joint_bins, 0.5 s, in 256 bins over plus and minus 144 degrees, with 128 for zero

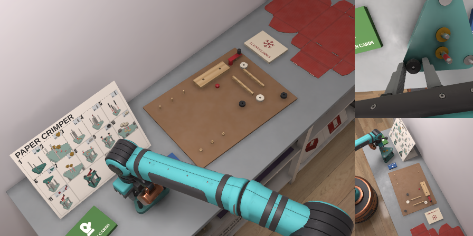R joints -42 -2 105 0 78 -168, 483 378 137, -1 0 -100, 50 -87 0, 33. Camera -152 376 1403, 55 -14 -82, -34 -94 -7

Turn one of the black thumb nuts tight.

128 128 128 128 128 157 48
